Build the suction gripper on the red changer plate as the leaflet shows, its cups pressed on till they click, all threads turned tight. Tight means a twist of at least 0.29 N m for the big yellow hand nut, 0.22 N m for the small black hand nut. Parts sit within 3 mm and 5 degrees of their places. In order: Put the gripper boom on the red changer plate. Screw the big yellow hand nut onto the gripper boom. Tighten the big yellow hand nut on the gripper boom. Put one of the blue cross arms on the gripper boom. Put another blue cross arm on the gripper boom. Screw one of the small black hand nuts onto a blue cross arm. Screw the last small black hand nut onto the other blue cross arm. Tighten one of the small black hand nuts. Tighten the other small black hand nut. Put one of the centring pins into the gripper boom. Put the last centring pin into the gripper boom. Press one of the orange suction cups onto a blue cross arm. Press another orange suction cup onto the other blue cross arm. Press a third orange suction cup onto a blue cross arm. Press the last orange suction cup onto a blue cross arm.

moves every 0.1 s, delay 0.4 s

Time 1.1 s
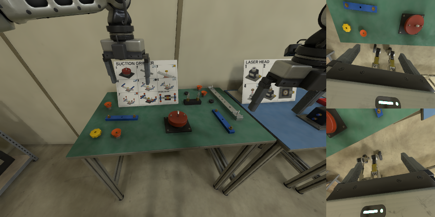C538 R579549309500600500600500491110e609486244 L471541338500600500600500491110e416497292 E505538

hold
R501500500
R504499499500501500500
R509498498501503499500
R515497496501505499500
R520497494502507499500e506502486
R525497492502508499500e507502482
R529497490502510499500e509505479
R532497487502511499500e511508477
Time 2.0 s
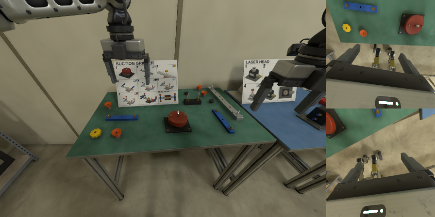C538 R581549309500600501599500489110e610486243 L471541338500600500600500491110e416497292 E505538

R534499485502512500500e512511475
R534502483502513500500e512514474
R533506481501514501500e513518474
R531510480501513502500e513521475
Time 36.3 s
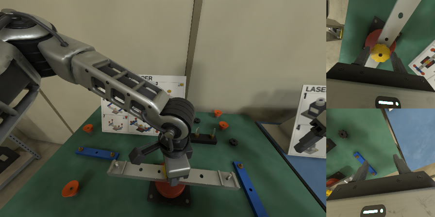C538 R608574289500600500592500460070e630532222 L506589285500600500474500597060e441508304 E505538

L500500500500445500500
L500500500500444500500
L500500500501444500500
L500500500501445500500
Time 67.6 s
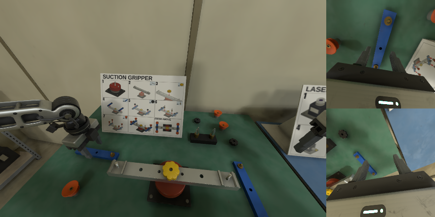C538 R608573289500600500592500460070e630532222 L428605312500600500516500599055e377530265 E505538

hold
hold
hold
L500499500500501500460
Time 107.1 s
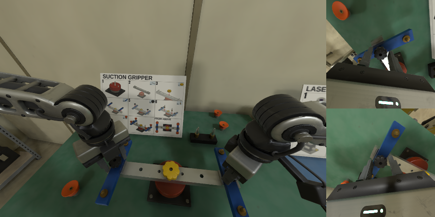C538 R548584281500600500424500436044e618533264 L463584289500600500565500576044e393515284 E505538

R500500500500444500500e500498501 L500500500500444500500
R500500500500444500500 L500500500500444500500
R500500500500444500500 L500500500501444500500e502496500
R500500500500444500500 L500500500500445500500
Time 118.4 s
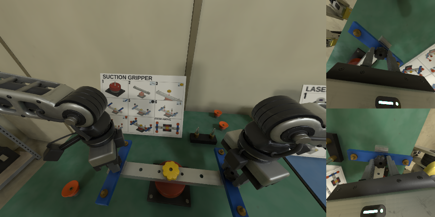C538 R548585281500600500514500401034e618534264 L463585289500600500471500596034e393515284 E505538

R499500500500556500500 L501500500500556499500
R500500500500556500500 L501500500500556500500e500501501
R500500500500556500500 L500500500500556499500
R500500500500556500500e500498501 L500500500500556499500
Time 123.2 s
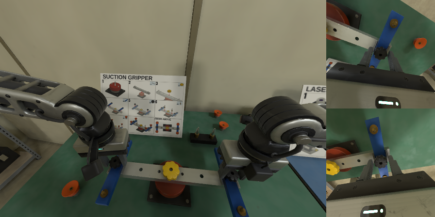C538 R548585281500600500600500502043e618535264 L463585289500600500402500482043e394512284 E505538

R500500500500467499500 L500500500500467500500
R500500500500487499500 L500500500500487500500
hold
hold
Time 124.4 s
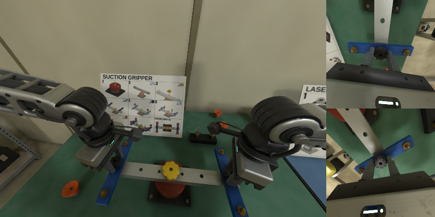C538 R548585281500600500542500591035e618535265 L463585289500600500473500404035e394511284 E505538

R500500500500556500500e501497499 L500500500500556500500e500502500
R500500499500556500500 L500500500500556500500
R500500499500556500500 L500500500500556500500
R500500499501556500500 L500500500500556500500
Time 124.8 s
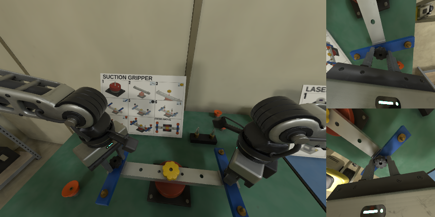C538 R548586281500600500575500566035e618535265 L463586289500600500436500423035e394511284 E505538

R500500499501556500500e501498499 L500500500500556500500e502502501
R500500499500556500500 L500500500500556500500
R500500499500556500500 L500500500500556500500
R499500500500556500500 L500500500500556500500e501502501
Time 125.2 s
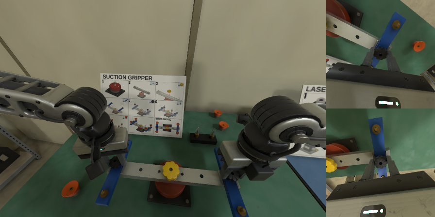C538 R548585281500600500599500490035e618534264 L463585289500600500400500495035e393513284 E505538

R499500500500556500500 L500500500500556500500
R499500500500556500500e500496501 L501500500501556500500
R499500500500556500500 L501500500501556500500
R499500500500556500500 L501500500501557500500e501501501
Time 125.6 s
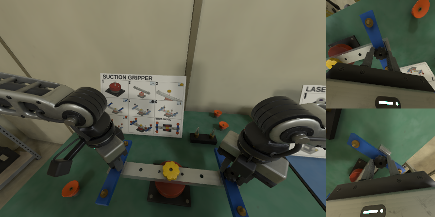C538 R548586281500600500560500420035e618534264 L463586289500600500428500569035e393514284 E505538

R499500500500556500500 L501500500501557500500
R499500500500556500500 L501500500501556500500
R499500500500556500500 L501500500501556500500e501501501
R499500500500556500500 L501500500501556500500
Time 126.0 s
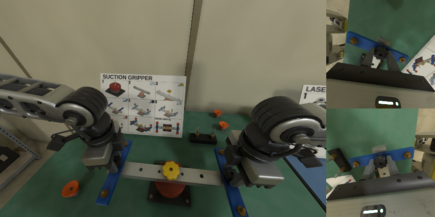C538 R548586280500600500483500401035e618533264 L463586289500600500502500600035e393516284 E505538

R499500500500556500500 L501500500500556500500
R500500500500556500500e499497501 L500500500500556499500e499502499
R500500500500556500500 L500500500500557499500
R500500500500556500500 L500500500500557499500
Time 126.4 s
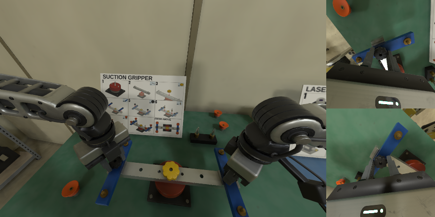C538 R548586280500600500416500445035e618534264 L463586289500600500575500567035e393516285 E505538

R500500500500556500500 L500500500500556499500e500503499
R500500500500556500500 L500500500500556499500
R500500500500556500500e500497501 L500500500500556499500
R500500500500556500500 L500500500500556500500
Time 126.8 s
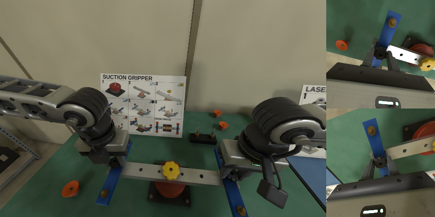C538 R548586280500600500403500524035e618533264 L463586289500600500600500490035e393517285 E505538

R500500500500553500500 L500500500500552500500
R500500500500534500500 L500500500500533500500
L500500500500513500500
R500500500500502500500
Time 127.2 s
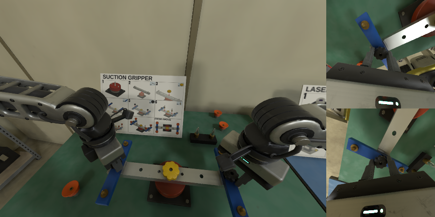C538 R548586280500600500451500587035e618534264 L463586289500600500561500421035e392519285 E505538

hold
hold
R500500500500500500510 L500500500500500500510
R500500500500500500509 L500500500500500500509
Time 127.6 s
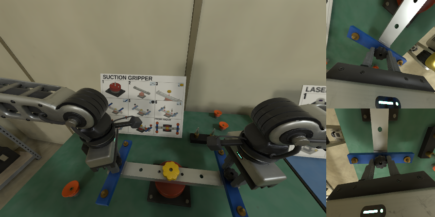C538 R548586281500600500489500599035e618534264 L463586289500600500525500403035e392520285 E505538

hold
hold
R500500500500496500500 L500500500500496500500e500496499
R500500500500477500500 L500500500500477500500e500496499
R500499500500456500500e500497500 L500500500500456500500
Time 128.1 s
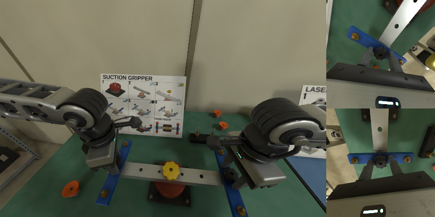C538 R548586281500600500490500599044e618534264 L463586289500600500525500403044e392520285 E505538

R500499500500446500500 L500500500500446499500
R500500500500445500500 L500500500500444499500
R500501500500444500500 L500500499499444500500e501497500
R500500500500444500500 L500500500499444500500
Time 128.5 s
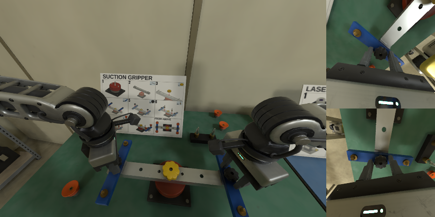C538 R548586281500600500468500595044e618533264 L463586289500600500546500411044e392518285 E505538

R501500500500444500500 L501500500500444500500
R500500500500444500500e500499500 L500500500500444500500e500496499
R500500500500444500500 L500500500500444500500
R500500500500444500500 L500499500500444500500
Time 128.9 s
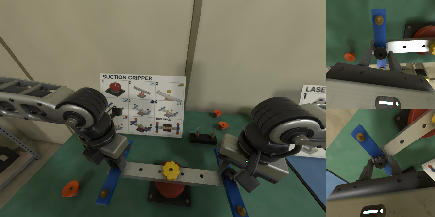C538 R548586281500600500409500541044e618533264 L463586289500600500596500473044e392518285 E505538

R500500500500444500500 L500500500500444500500
R500500500500444500500e500499500 L500500500500444500500e502496500
R500500500500444500500 L500500500500444500500
R500500500500444500500 L500500500500445500500
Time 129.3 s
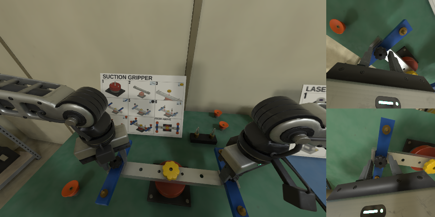C538 R548585280500600500408500462044e618533264 L463585289500600500585500552044e393516285 E505538

R500500500500444500500 L500500500500444500500e500497499
R500500500500444500500 L500500500500444500500
R500500500500444500500e499498500 L500500500500444500500
R500500500500444500500 L500500500500444500500
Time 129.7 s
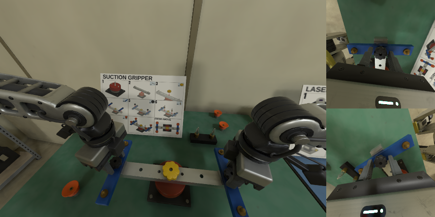C538 R548586281500600500465500406044e618534264 L463586289500600500520500598044e393516285 E505538

R500500500500444500500 L500500500500444500500e500495499
R500500500500444500500 L500500500500444500500
R500500500500444500500 L500500500500444500500
R500500500500444500500 L500500500500444500500e502496500
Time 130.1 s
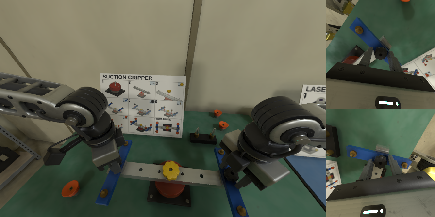C538 R548586281500600500545500411044e618534264 L463586289500600500442500582044e393515284 E505538

R500500500500444500500 L500500500500444500500
R500500500500444500500e500497500 L500500500500444500500
R500500500500444499500 L500500500500444500500
R500500500500444499500 L500500500500444500500e502495500
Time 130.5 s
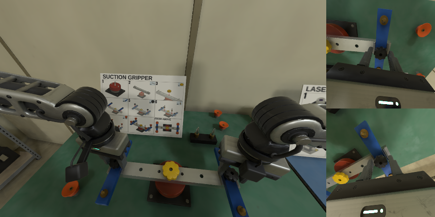C538 R548586281500600500596500473044e618534264 L463586289501600500401501513044e393514284 E505538

R500500500500444500500 L500500500500445500500
R500500500500447500500 L500500500500448500500
R500500500500466500500 L500500500499467500500
L500500500499487500500
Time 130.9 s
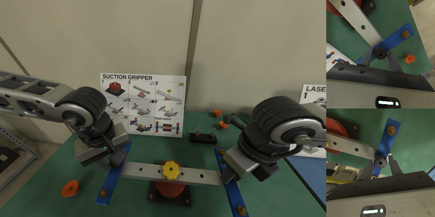C538 R548585281500600500586500552044e618534264 L463585289500600500423501436044e393512284 E505538

L500500500500498500500
hold
R500500500500500500475 L500500500500501500475
hold
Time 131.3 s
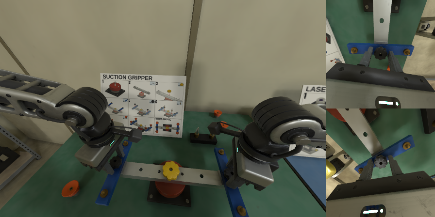C538 R548586280500600500541500591044e618535264 L463586289500600500472500404044e394511284 E505538

L500500500500500500500
hold
R500500500500504500500 L500500500500504500500
R500500500500521500500 L500500500500522500500e501498500
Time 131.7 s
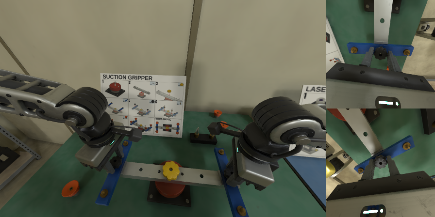C538 R548586281500600500540500591035e618535264 L463586289500600500472500404035e394511284 E505538

R500500500500540500500 L500500500500542500500
R500500500500550500500 L500500500500553500500
R500500500500552500500e500497500 L500500500500555500500e499503500
R500500500500552500500 L500500500500555500500
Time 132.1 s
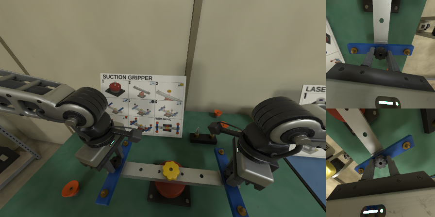C538 R548586281500600500545500589035e618535264 L463586289500600500467500406034e394511284 E505538

R500500500500553500500 L500500500500555500500
R500500500500553500500 L500500500500555500500e500502501
R500500500500552500500 L500500500500555500500
R500500500500552500500 L500500500500555500500
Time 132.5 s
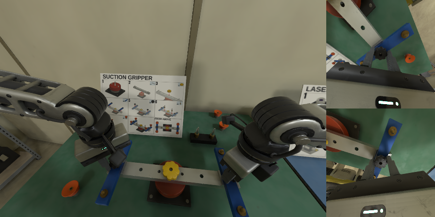C538 R548585281500600500593500537035e618534264 L463585289500600500411500454034e394512284 E505538

R500500500500552500500 L500500500500555500500e499501500
R500500500500552500500 L500500500500555500500
R500500500500552500500e501496500 L501500500500555500500
R500500500500552500500 L501500500500555500500
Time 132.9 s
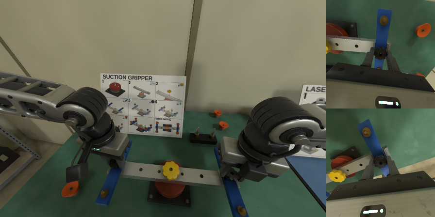C538 R548586281500600500593500462035e618534264 L463586289500600500405500532034e393513284 E505538

R500500500500553500500 L501500500500555500500e499502501
R500500500500553500500 L501500500500555500500
R500500500500549500500 L501500500500555500500
R500500500500531500500 L501500500500555500500e498500500
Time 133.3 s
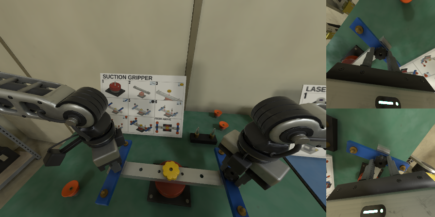C538 R548586281500600500541500409035e618534264 L463586289500600500458500591034e393514284 E505538

R500500500500513500500 L501500500500556500500
R500500500 L501500500500556500500
L501500500500555500500e500502501
L500500500500555500500
